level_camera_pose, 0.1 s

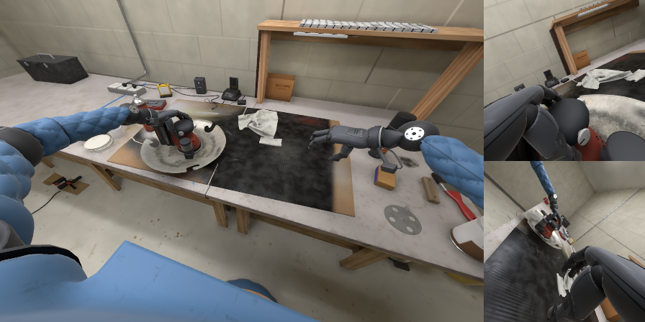R 278 381 406, -19 92 33, -79 -34 50, 64, tips 17 6 123, 27 87 125, 6 87 125, -13 41 66. L -272 442 623, 37 92 13, -34 27 -90, 78, tips 15 -2 124, 29 -101 123, 6 -92 125, -16 -88 121. Camera 561, 0 73 69, 100 0 0
R570595351481592533421466550064t500500500i500500500m500500500r500500500 L432611406537592513466527410078t500500500i500500500m500500500r500500500

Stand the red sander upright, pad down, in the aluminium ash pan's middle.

Ri500499500 L432611406537592513466527410096t501513498i501493499m500487499r499488500
